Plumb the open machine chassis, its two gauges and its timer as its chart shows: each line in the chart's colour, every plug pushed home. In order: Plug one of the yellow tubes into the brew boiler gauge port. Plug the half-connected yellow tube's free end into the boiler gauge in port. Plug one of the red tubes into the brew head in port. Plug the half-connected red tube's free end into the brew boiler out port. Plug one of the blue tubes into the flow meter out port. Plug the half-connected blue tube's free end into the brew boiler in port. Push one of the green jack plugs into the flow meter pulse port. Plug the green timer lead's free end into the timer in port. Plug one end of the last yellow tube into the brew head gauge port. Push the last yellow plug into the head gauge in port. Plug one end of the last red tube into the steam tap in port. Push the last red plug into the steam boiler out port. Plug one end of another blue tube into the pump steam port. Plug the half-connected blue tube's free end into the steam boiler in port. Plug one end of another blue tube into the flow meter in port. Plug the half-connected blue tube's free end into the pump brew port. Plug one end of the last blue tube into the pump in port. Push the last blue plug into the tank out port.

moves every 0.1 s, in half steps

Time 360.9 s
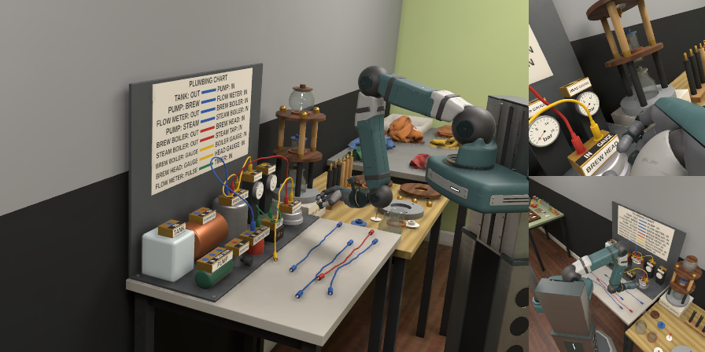C516 R552667753413549503499491600014t518526606i517567608m506543574e587561737

R499514397523464462500
R495516400523462462500
R491518405525460462500
R487518411524458464500
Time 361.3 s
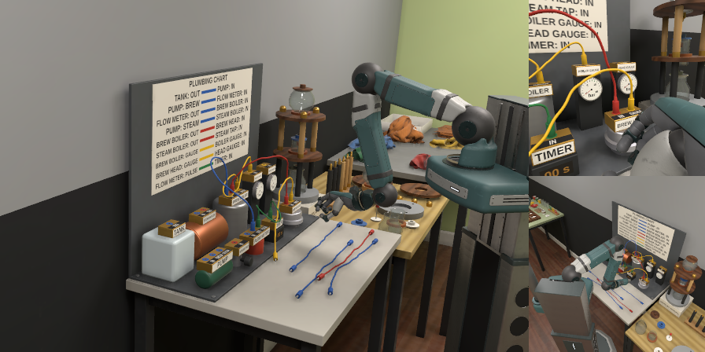C516 R552671733430571492468479592014t518526606i517567608m506543574e580558727

R483520416524458466500
R479522421525458469500
R475524424527456469500
R471526429526456471500
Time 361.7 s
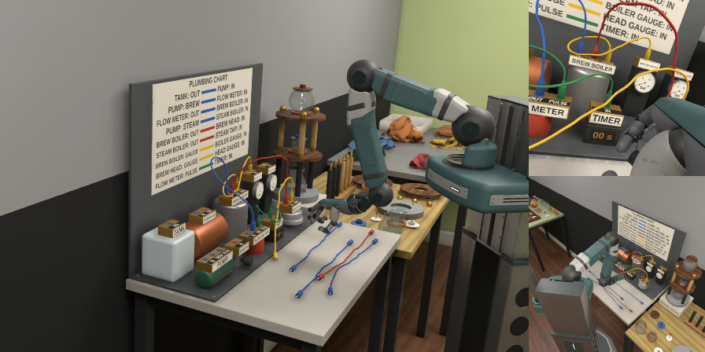C516 R548677718451586489437474573014t518526606i517567608m506543574e575555716

R468528432526456471500
R464530437527454474500
R461532440527454474500
R457532443528454477500
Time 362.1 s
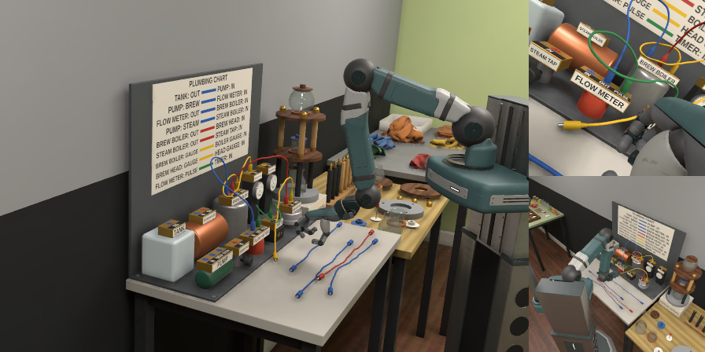C516 R542684706472596494413477544014t518526606i517567608m506543574e571553705

R455532444528454478500
R454530452524460481500
R453526465519468484500
R453520482513478488500
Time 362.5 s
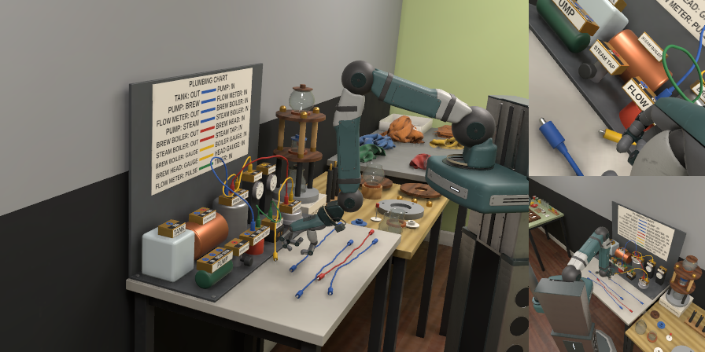C516 R533690698485599504403484516014t518526606i517567608m506543574e568554696

R452514497509486493500
R450510509506492496500
R451506518503498499500
R458504520500502500500
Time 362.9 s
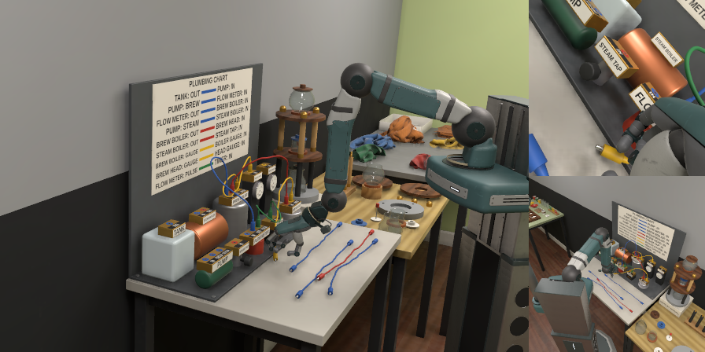C516 R523692700487599508402486511014t518526606i517567608m506543574e568555695

R469502518
R481500512500502500500
hold
hold
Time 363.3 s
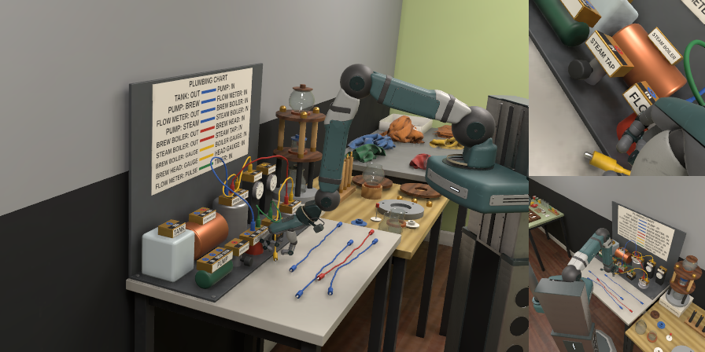C516 R519692702487599508402487512014t518526606i517567608m506543574e568556696

hold
hold
R500504500501498498500
R499508497
R500512496501498498500
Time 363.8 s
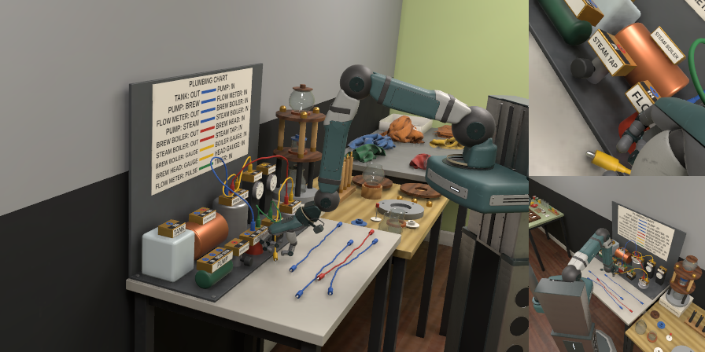C516 R519693702488599508401487511014t518526606i517567608m506543574e567557696

R501514498501498498500
R500514500
R500512500
R500508500
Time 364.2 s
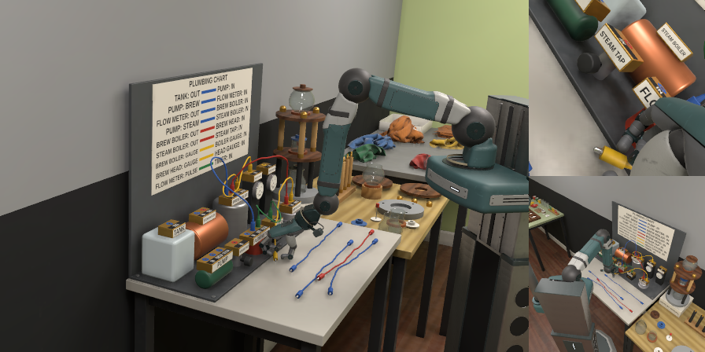C516 R519696702489599508401488510014t518526606i517567607m506543574e567559696

hold
hold
Rt500505500i501495500
hold
hold
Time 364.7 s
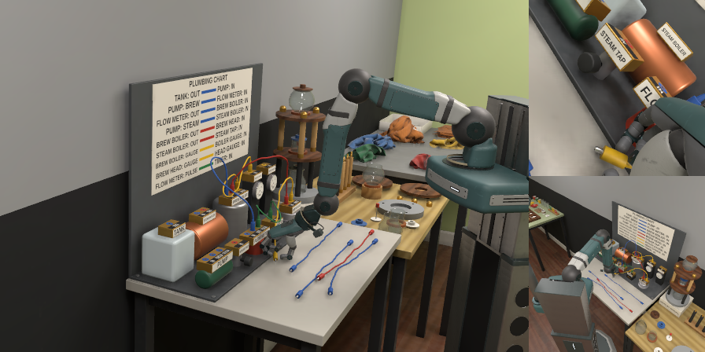C516 R519696702489599508401488510009t518530606i518564607m506543574e567560696

Rt500502500i500496501
Ri500496500
Rt500502500i500495500
Rt500503500i501495500
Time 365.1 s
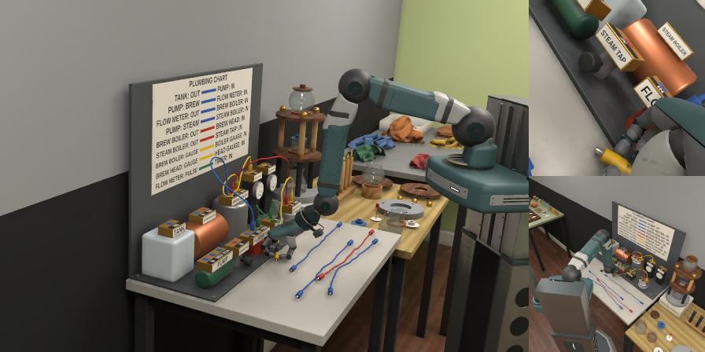C516 R519696702489599508401488510005t518532606i518559608m506543574e567560696

Rt500501500i500499500
Rt500501499i500499499m500500499
Rt500503497i500497497m500500497
Rt501505497i501495497
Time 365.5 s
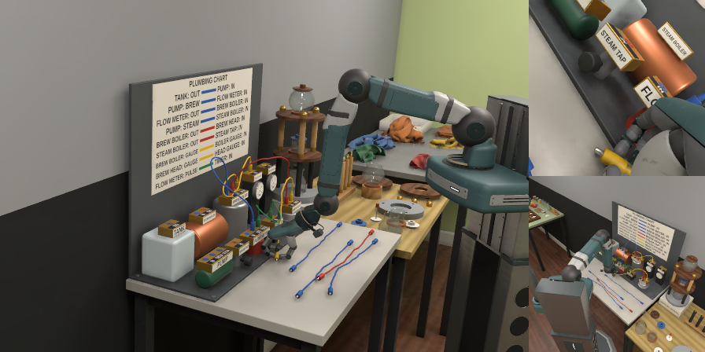C516 R519696702489599508401488510003t518533606i518558608m506543573e567560696

Rm500500497
Rt500505499i501494498m500500497
Rm500500497
Rt500505498m500500497
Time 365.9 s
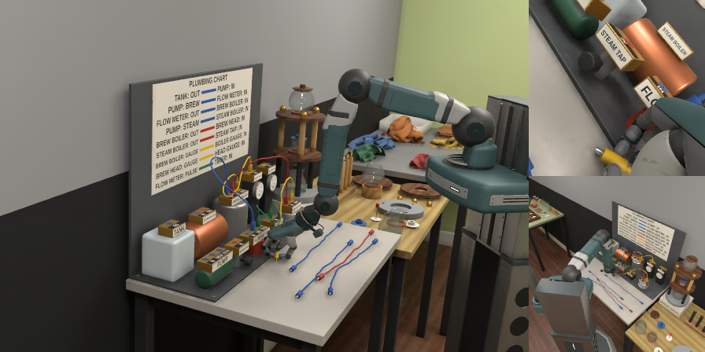C516 R519696702489599508401488510002t518534606i518558608m507543569e567560696

Rm500500497
hold
R505496498t501510495i502490495m500500497
R517488496t502517491i503484490m500501498
